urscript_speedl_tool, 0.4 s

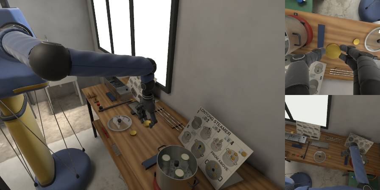R 21 648 756, -1 100 1, -60 -1 80, 41, tips 0 -32 176, 15 30 178, -15 31 178. Base. Camera 916, -1 51 86, 100 1 0

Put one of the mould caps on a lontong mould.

speedl(in_tool([-0.009, -0.293, -0.048, 0.01, 0.00, -0.10]), a=5)
rq_move(212)
set_thumb([0.000, 0.000, 0.000])
set_index([0.000, 0.000, 0.000])
set_middle([0.000, 0.000, 0.000])
set_base([0.000, 0.000, 0.000])
